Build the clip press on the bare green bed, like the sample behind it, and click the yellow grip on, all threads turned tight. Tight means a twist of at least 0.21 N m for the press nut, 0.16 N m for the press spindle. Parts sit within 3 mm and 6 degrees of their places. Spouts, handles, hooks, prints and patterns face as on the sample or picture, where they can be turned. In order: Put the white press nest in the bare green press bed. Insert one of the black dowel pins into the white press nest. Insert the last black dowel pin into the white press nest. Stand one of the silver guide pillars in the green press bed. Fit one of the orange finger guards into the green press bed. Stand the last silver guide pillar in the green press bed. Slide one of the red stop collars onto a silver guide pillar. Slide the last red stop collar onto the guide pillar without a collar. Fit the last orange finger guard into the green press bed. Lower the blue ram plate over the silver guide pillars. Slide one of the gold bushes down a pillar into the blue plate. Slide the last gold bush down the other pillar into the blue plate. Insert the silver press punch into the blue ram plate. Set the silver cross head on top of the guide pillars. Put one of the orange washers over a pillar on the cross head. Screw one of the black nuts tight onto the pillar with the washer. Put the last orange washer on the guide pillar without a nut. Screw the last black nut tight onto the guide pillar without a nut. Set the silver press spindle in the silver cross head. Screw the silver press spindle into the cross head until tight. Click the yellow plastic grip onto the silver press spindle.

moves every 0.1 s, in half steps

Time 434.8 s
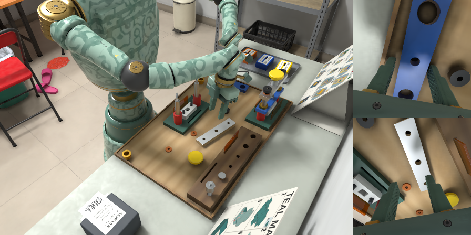C545 R532682432487599493556501417042e468626419 L549704504500600500449501414051e547635575

R549504430507466486500
R539508423509466487500
R531512425508468488500
R519514438507474490500
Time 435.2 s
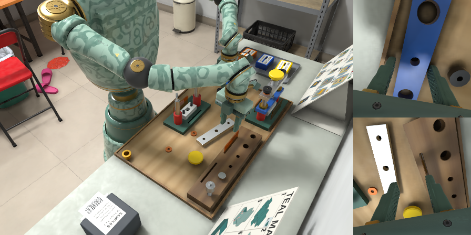C545 R540683417496600498574501433042e470625421 L549704504500600500449501414051e547635575

R511514455506482492500
R503510473502490494500
R499504490499496497500
hold
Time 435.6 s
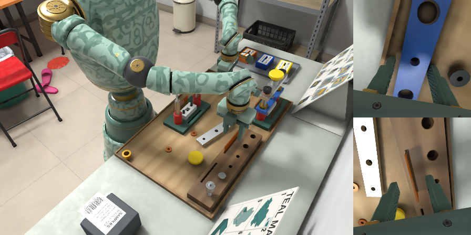C545 R542686411500600500580500440042e470625421 L549704504500600500449501414051e547635575

hold
R500516500500500500484
R500532500
R499536502
